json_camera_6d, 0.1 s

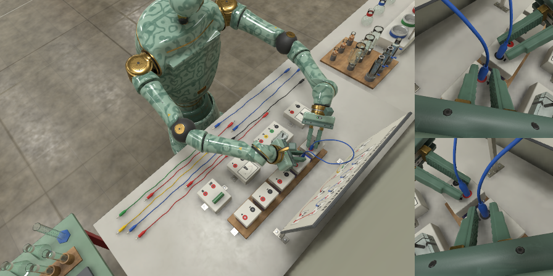R 356 70 1042, 86 8 50, 22 82 -52, 18. L 408 26 1064, -19 98 11, -94 -21 25, 18. Base. Camera 1854, -11 -51 -85
{"right": {"position": [0.356, 0.070, 1.042], "rotation": [0.458, -0.559, -0.691, 0.224, 0.825, -0.519], "gripper": 0.018}, "left": {"position": [0.408, 0.026, 1.064], "rotation": [-0.271, 0.060, -0.961, -0.944, -0.213, 0.253], "gripper": 0.018}, "base": [0.000, 0.000, 0.000]}

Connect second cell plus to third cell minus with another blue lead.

{"right": {"position": [0.355, 0.070, 1.043], "rotation": [0.457, -0.559, -0.692, 0.223, 0.825, -0.519], "gripper": 0.025}, "left": {"position": [0.409, 0.025, 1.065], "rotation": [-0.269, 0.063, -0.961, -0.944, -0.215, 0.250], "gripper": 0.025}, "base": [0.000, 0.000, 0.000]}
